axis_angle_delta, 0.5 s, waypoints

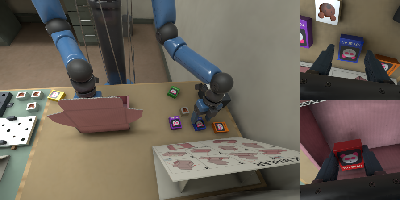R 489 -50 63, 26 -1 -97, 1 100 0, 49. L 531 431 48, 13 1 -99, -7 100 0, 64. Base. Camera 790 111 623, -55 14 -83, 12 99 8

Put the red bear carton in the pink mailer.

right position: 0.3 0.0 -4.1; rotation: 0.38 -0.87 0.32 0.2; gripper: 4.7
left position: 0.5 0.0 -3.1; rotation: 0.50 -0.87 0.05 0.2
base: 0.0 0.0 0.0
